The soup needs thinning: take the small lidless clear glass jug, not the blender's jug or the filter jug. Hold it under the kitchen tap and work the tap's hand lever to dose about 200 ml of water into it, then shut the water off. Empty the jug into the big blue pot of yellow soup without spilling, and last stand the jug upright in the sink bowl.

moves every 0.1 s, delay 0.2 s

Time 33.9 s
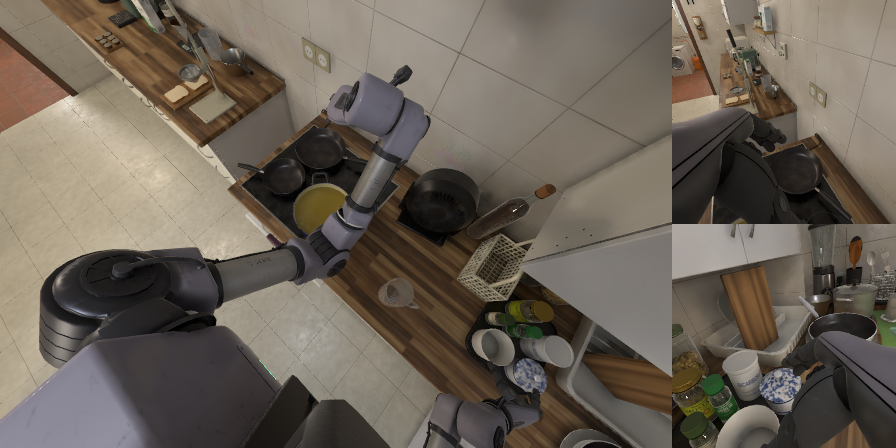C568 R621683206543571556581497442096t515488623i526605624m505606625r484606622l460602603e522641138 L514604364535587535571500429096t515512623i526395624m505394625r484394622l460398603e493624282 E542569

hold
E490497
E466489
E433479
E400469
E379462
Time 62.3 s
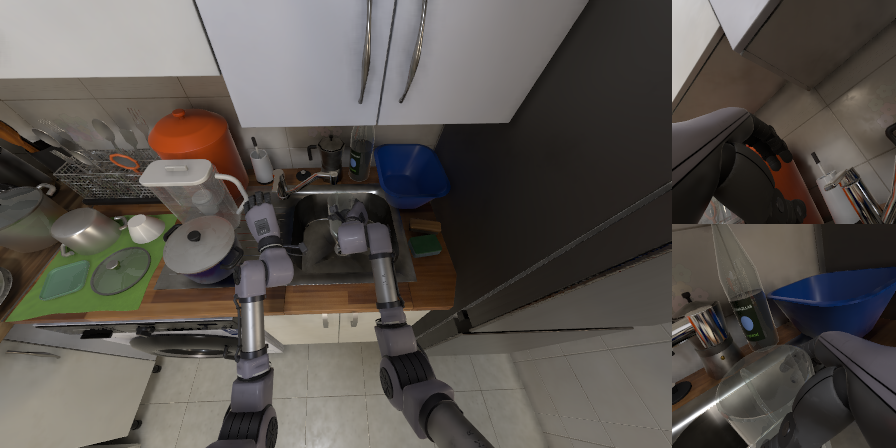C554 R503649377451564559577500564083t515498625i525597626m505594626r485590622l463590609e535636256 L448631364476546585521588458041t515481625i523425626m505425625r487424622l466424609e457647232 E495554

R495499509i505488502m498480498r497497501
Ri505488502m498480498r497497500
Ri505488502m498480498r496499500 L500501500
Ri505488502m498480498r496499500
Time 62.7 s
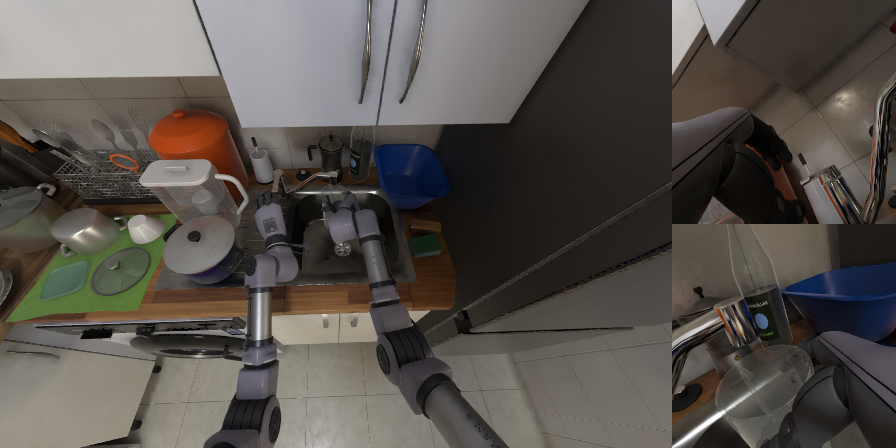C554 R498650385451564559577500564083t515498625i525597626m505594626r485590623l463590609e534629264 L451635370479544587517590459041t515481625i523425626m505425625r487424622l466424609e458645236 E495554

Ri505488502m498480498r496497500
Ri505488502m498480498r496498500
Ri505488502m498480498r496498500
R499497501i505487502m498480498r497497500
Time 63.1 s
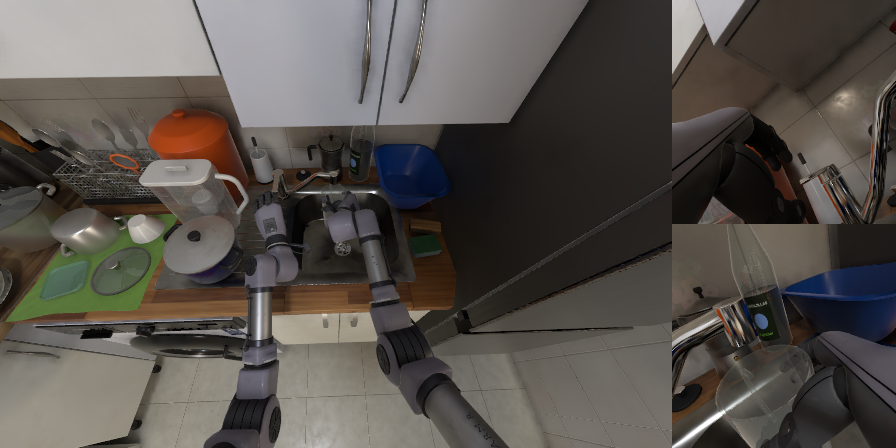C554 R499650385451564559577500564083t515498625i525598626m505594626r485590622l463590609e534629264 L451636370479544587518589459041t515481625i523425626m505425625r487424622l466424609e458645236 E495554

R499497502i505487502m498480498r497497500
Ri505488502m498480498r497497500
Ri505488502m498480498r497497500
Ri505488502m498480498r497497500
Ri505488502m498480498r497497500 L499500502t500499500i500501499m500501500r500501500l500501500
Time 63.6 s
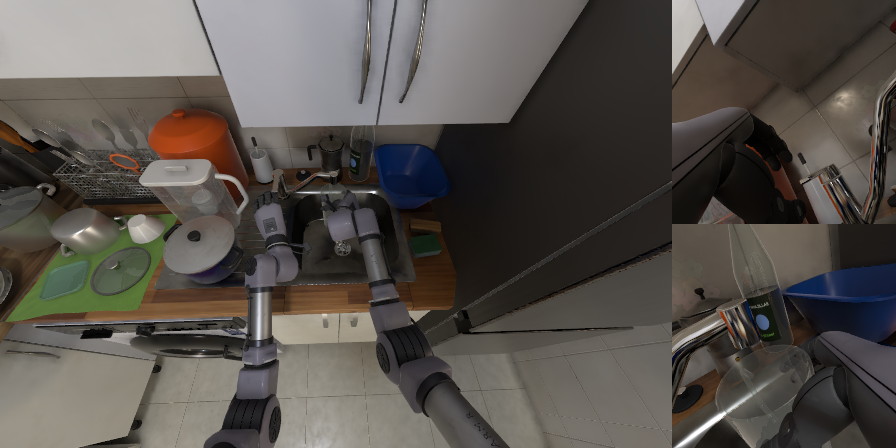C554 R498650385451564559577500564083t515498625i525597626m505594626r485590622l463590609e533629265 L451636370479544587518589459041t515481625i523425626m505425625r487424622l466424609e458645236 E495554

Ri505488502m498480498r497497501 L496502512
Ri505488502m498480498r497497501 L493504524
Ri505488502m498480498r497497500 L491504534
Ri505488502m498480498r496499500 L491504538
Ri505488502m498480498r496499500 L493502532
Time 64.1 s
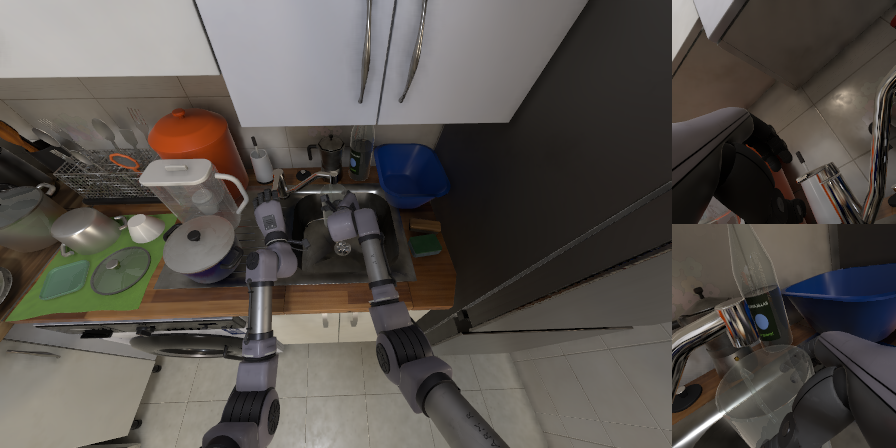C554 R498650385451564559577500564083t515498625i525597626m505594626r485590623l463590609e533629265 L449637374479544587518589459039t515480625i523426625m505426625r487425622l466425609e457643240 E495554

Ri505488502m498480498r496497500 L496500523
Ri505487502m498480498r496498500 L498500512
Ri505487502m498480498r496498500
Ri505487502m498480498r496497500 L500500501
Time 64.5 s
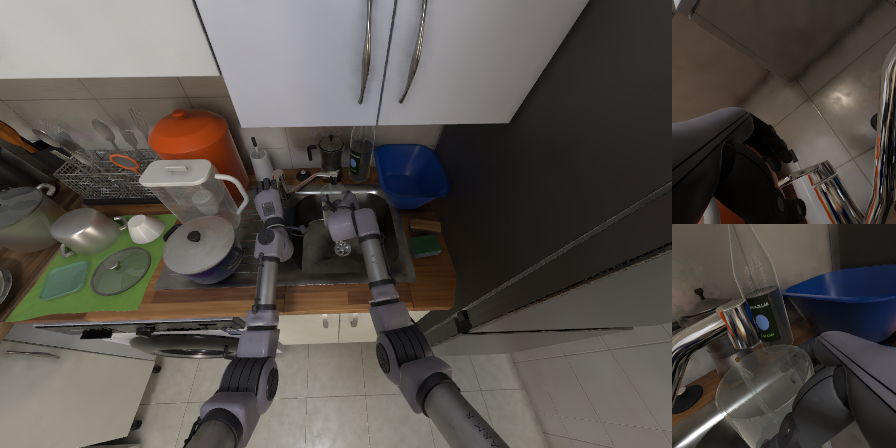C554 R498650385451564559577500564083t515498625i525597626m505594626r485590623l463590609e533629265 L446638387479544587518590459039t515480625i523426625m505426625r487425622l466425609e457634253 E495554

Ri505488502m498480498r497497500 Lt500498500m500501500r500502500l500501500
Rt502530501i505488502m498480498r497497500 Lt500495500i500504500m500504500r500505500l501504500
Ri505488502m498480498r497497500 Lt500495500m500505500l501505500
Ri505487502m498480498r497497500 Lt500495500m500505500r500505500l501505500
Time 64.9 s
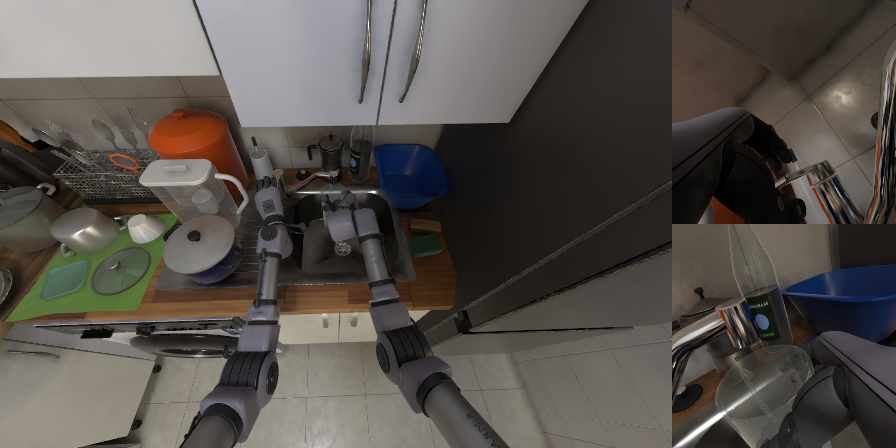C554 R498650385451564559577500564083t515498625i525597626m505594626r485590622l463590609e533629265 L446638389479544587518589459038t515480625i523426625m505426625r487426622l466425609e457633254 E495554

Ri505487502m498480498r497497500 Lt500495500i500504500m500505500r500505500l501505500
Ri505488502m498480498r497497501 Lt500495500m500505500r500505500l501505500
Ri505488502m498480498r497497501 Lt500495500i500503500m500505500r500505500l501505500
Ri505488502m498480498r497497500 Lt500495500i500503500m500505500r500505500l501505500
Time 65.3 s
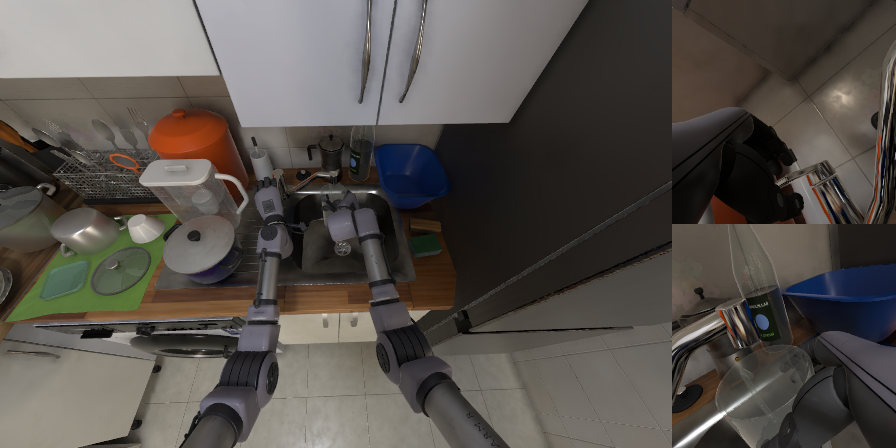C554 R498650385451564559577500564083t515498625i525597626m505594626r485590622l463590609e533629265 L446638389479544587518589459027t515474625i523430625m505432625r487432622l467431609e457633254 E495554

Ri505487502m498480498r496499500 Lt500496500i500503500m500505500r500505500l501505500
Ri505487502m498480498r496499500 Lt500495500i500504500m500505500r500505500l501505500
Ri505487502m498480498r496497500 Lt500495500i500504500m500505500r500505500l501505500
Ri505488502m498480498r496498500 Lt500495500i500504500m500501500r500505500l501505500
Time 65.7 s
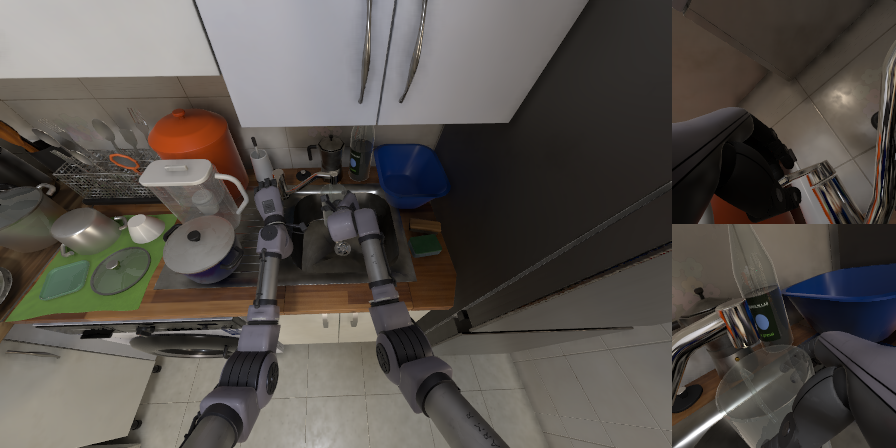C554 R498650385451564559577500564083t515498625i525597626m505594626r485590622l463590609e533629265 L446638389479544587518589459016t515468625i522434625m505439625r488438622l469438609e457633254 E495554

Ri505488502m498480498r496498500 Lt500495500i500504501m500499500r500505500l501506500
Ri505487502m498480498r496497500 Lt500500499i500504500r500506500l501506500
Ri505487502m498480498r496497500 Li500505500
Ri505487502m498480498r496497500 Lt500494498i500502499m500503499r500500499l500499500
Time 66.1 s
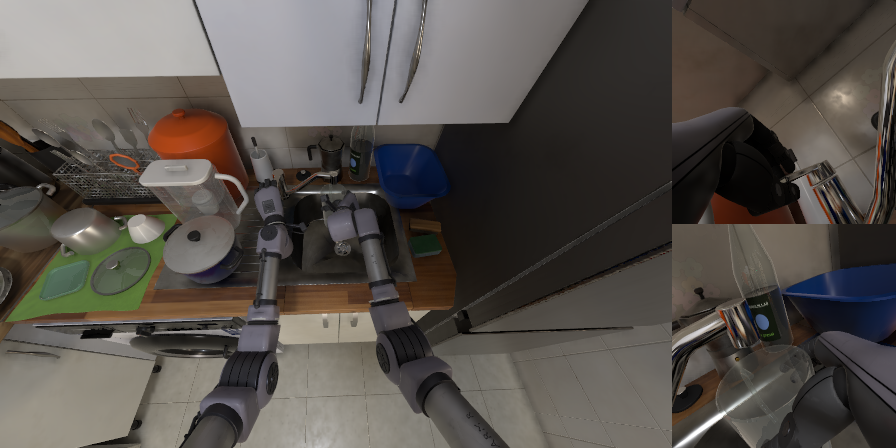C554 R498650385451564559577500564083t514498625i525597626m505594626r485591622l463590609e533629265 L446638389479544587518589459009t515464625i522439625m505440626r488444622l470444610e457633254 E495554

Ri505488502m498480498r496497500 Lt501485496i500505498m500504498r500498500
Ri505488502m498480498r497497501 Lt502479493i499508497m500505498
Ri505487502m498480498r497497501 Lm500505498
Ri505487502m498480498r496497500 Lt502483494i499510497m500506498
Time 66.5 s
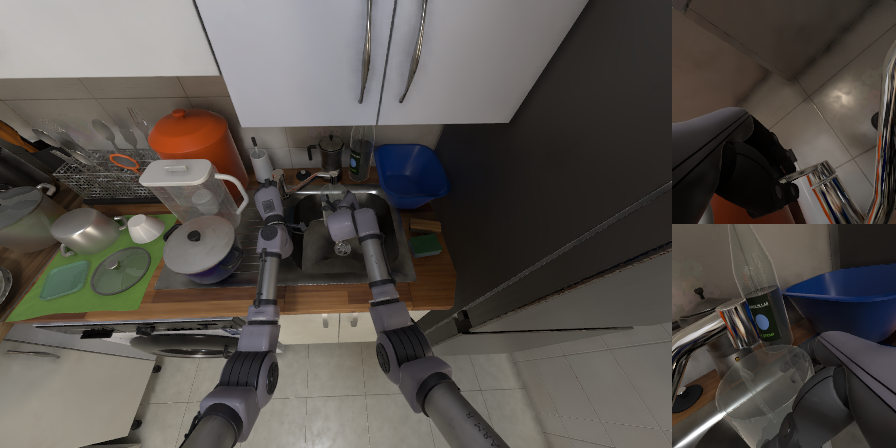C554 R498650385451564559577500564083t514498625i525597626m505594626r485590622l463590609e533629265 L446638389479544587518589459007t515463624i522440625m505440625r489447621l470446610e457633254 E495554

Ri505487502m498480498r496498500 Li499510496
Ri505488502m498480498r496499500 Lt502483494m500507497
Ri505488502m498480498r496497500 Li499511496
Ri505487502m498480498r496498500
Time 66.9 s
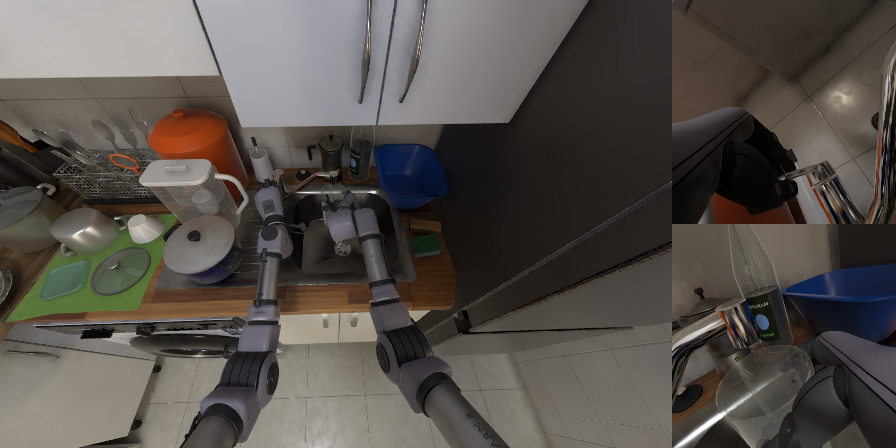C554 R498650385451564559577500564083t514498625i525597626m505594626r485590622l463590609e533629265 L446638389478544587518590459005t515461624i522440625m505440626r489446622l470445610e457633254 E495554

Ri505487502m498480498r496498500 Lt502482493
Ri505487502m498480498r496497500
Ri505487502m498480498r496497500 L500497502
Rt503530501i505487502m498480498r496497500 L500491503
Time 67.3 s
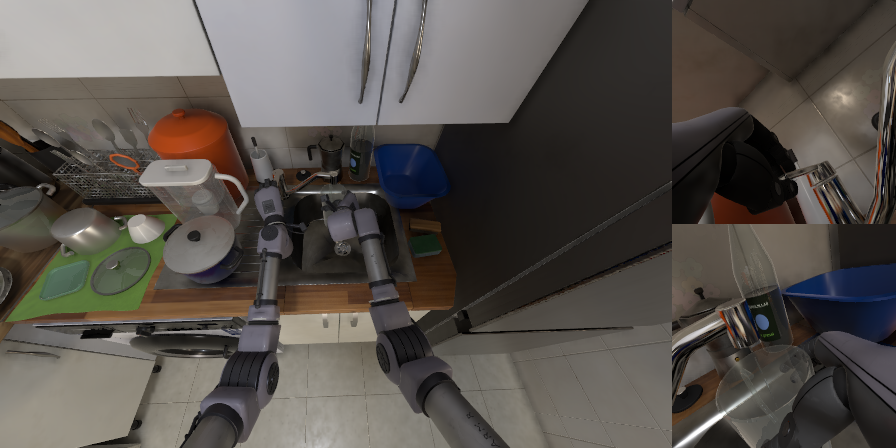C554 R498650385451564559577500564083t514498625i525597626m505594626r485590622l463590609e533629265 L446638389478544587518590459005t515460624i522440625m505440625r489446622l470445610e457633254 E495554

Ri505487502m498480498r496497500 L500487504
Ri505487502m498480498r496497501 L500486505
Ri505487502m498480498r496497501 L500490504
Ri505487502m498480498r496497500 L500494502
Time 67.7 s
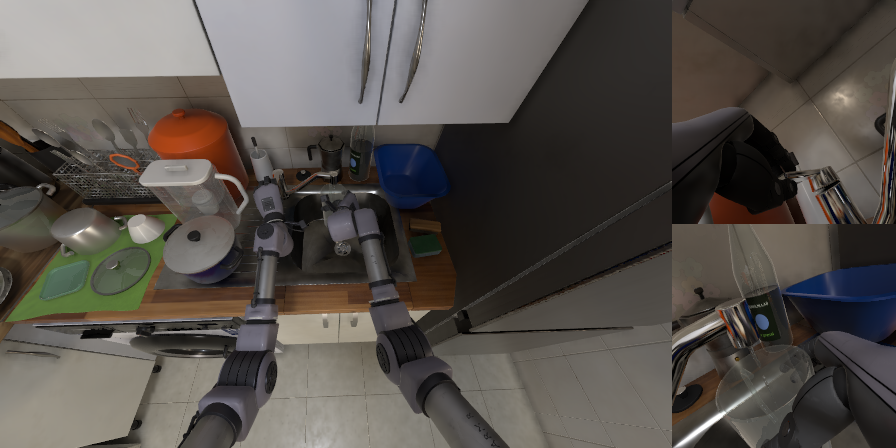C554 R498650385451564559577500564083t515498625i525597626m505594626r485590622l463590609e533629265 L446635389478544587518590459004t514460624i521441625m505441625r489446622l470445610e456633255 E495554

Ri505487502m498480498r496499500
Ri505487502m498480498r496499500 L500499501
Ri505487502m498480498r496497500
Ri505487502m498480498r496498500
